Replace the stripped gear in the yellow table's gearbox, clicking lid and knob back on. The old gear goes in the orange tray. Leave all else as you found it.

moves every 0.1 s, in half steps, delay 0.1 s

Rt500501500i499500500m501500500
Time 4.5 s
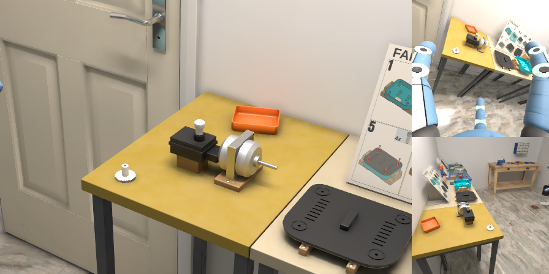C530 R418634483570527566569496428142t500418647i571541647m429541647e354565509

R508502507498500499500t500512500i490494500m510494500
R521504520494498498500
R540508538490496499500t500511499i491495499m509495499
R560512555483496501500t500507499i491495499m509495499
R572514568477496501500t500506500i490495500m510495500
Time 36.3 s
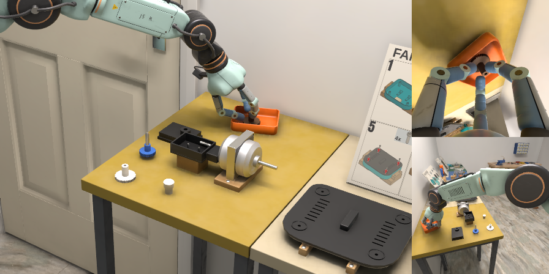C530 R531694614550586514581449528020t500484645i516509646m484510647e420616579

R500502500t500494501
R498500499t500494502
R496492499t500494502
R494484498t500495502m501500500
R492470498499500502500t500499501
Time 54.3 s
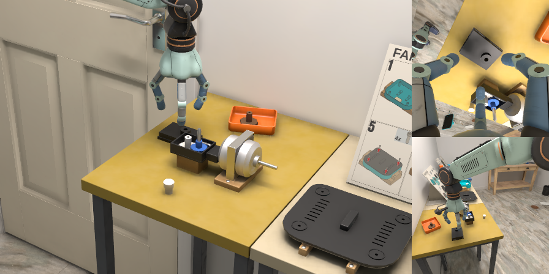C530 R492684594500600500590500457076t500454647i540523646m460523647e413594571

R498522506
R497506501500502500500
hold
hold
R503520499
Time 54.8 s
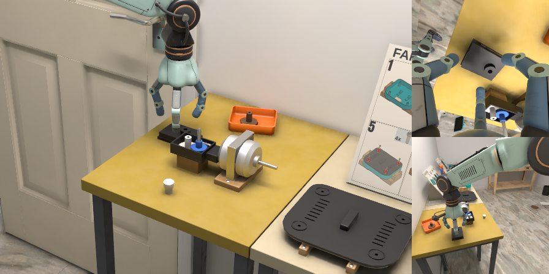C530 R491689597500600500586500449076t500454647i540523646m460523647e413596573

R503538497
R503544499
R500538500
R500522500501502498500
hold
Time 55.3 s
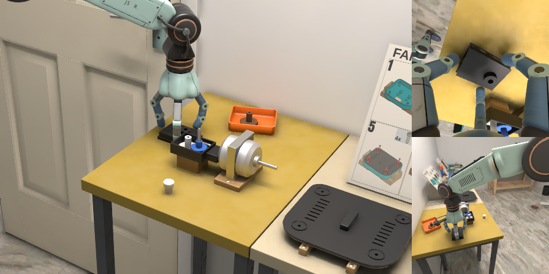C530 R492698596500600500586500449076t500454647i540523646m460523647e415600573

hold
R500500500t500505500i496498500m504497500
hold
Rt500505500i496498500m504497500
Rt500505500i496498500m505497500
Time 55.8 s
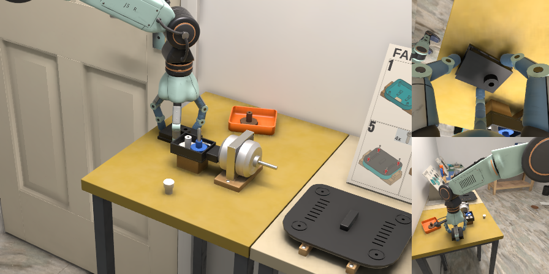C530 R491699596500600500586500448070t500457647i538522646m462522647e415600573

Rt500504500i496498500
Rt500503499m504498499
Rt500508498i490494498m511494497
Rt500513497i483491496m517491495
R500498500t500513497i482490495m518490495
R501478498m517491495
R502456494
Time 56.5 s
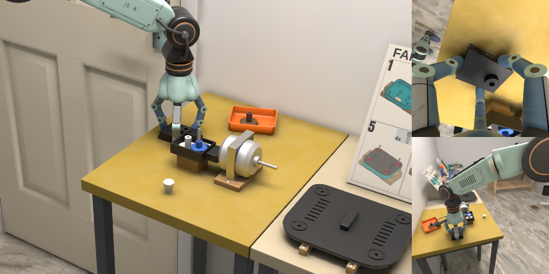C530 R491698596500600500586500449062t500462646i535520647m466519646e415600573

R504436480
R507426465t500511497i484491495
R514428446
R517436434499498502500
R520440427
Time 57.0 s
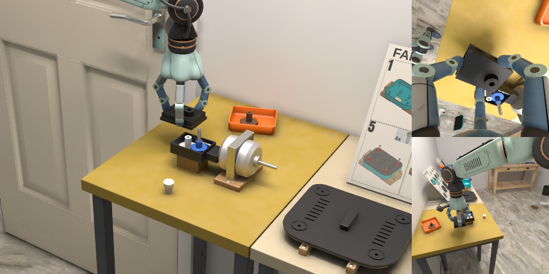C530 R494680587501600500586500449062t500462646i535519646m466519646e412594569

R520446427
R519468428498500499500
R518494432
R512522456
R506536483
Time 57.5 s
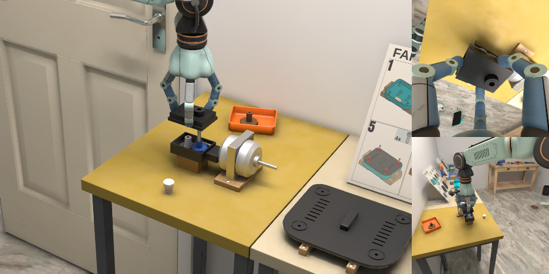C530 R499672568500600500586500449062t500462646i535519646m466519646e413594560

R501526498
hold
hold
R500500500i483492495
hold
R498504499501500498500
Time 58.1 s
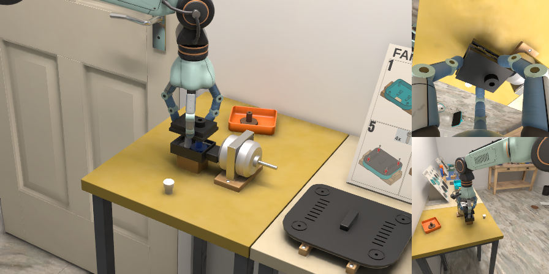C530 R500676567500600499586499449062t500462646i534519646m466519646e415596559

R498508499501500496500
R498510499
R500510500
R500510500
R500510500
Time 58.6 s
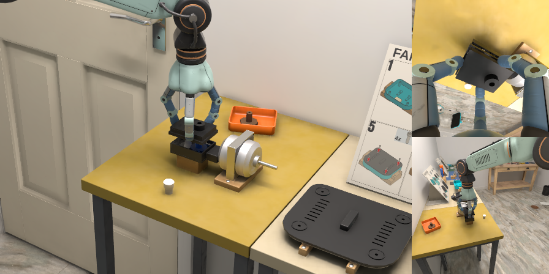C530 R499679567502600500586498449062t500462646i534520646m466519646e414595559

R500510500496500499500
R501510503494500500500
R501510504492500499500
R499512504492500499500
R499510502m517493495
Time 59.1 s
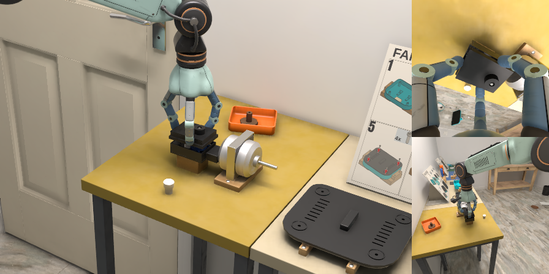C530 R500681567502600496586496449062t500462646i534520646m466519646e414596560

R500510500
R501506498
R499504496
R499504496504500499500
R501504496508500501500
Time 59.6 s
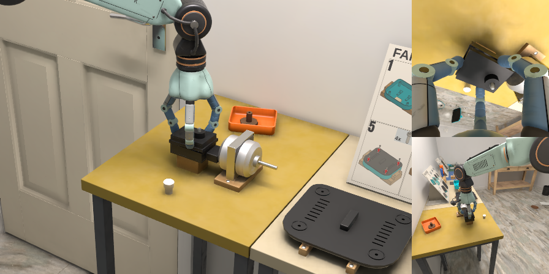C530 R499684567502600494586495449062t500462646i534520646m466520646e415597560

R501506496508500501500
R501510498506500500500
R500510500
R500514500
R502518501
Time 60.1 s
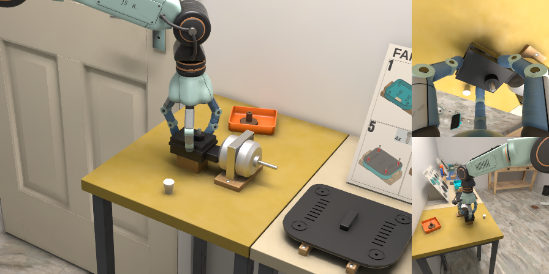C530 R499685567502600500586498449062t500462646i535519646m466519646e415597559

R502522501
hold
R502502501t500512497i484491496m517491496
hold
hold
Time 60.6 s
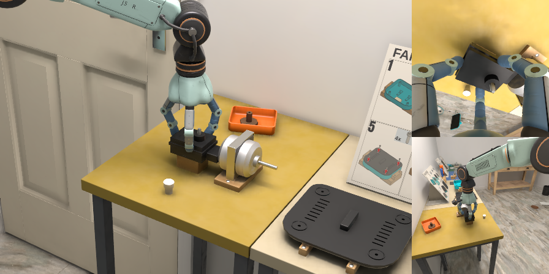C530 R499685567502600500586498449062t500462646i534519646m466519646e415598559

hold
hold
hold
R500498500
R500496500
R500496500
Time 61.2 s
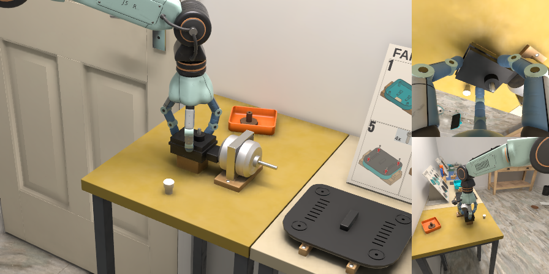C530 R499685567502600500586498449061t500462646i535519646m466518646e415598559

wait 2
Rt500506499i491496498m508496498
R500498500t500501500i499500500m501500500
Rt500498500i502501500m498501500
R500496500t500496500i504502500m497502500
R500496500t500494500i505503500m495503500
R500494500t500494500i504503500m496504500
R500478500i502502500m497503500
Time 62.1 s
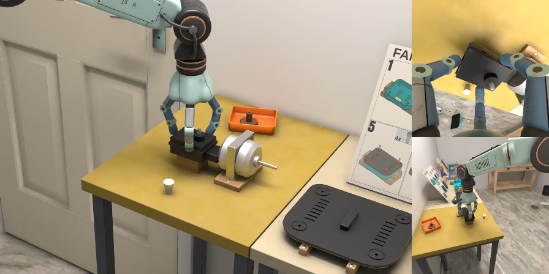C530 R499684567502600500586498449072t500456646i539521647m462521646e415597559

R499462502
R497472501
R500490500
hold
hold
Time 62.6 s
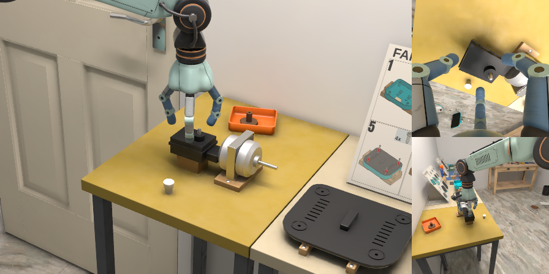C530 R499678567502600500586498449077t500453646i540523647m460523646e414595559

R498478499500496500500t500506500i495497500m505497500
R497456495499490502500t500512500i489494500m510494500
R491466476499478502500m510494500
R482494452499468502500t500511500i489494500m510494500
R474522432502464501500t500511500i489494500m510494500
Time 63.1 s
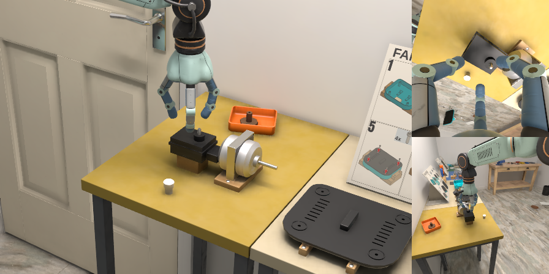C530 R498672563501600500592498460056t500464646i531518647m468518647e413593558

R468544418501464503500i493496500m507496500
R468556418499464502500t500503499i494497498m505497498
R470558425499466502500t500503500i497498500m504498500
R480554451499472502500t500503500i495497499m505498499
R490548478500480500500t500508498i490494496m510495497
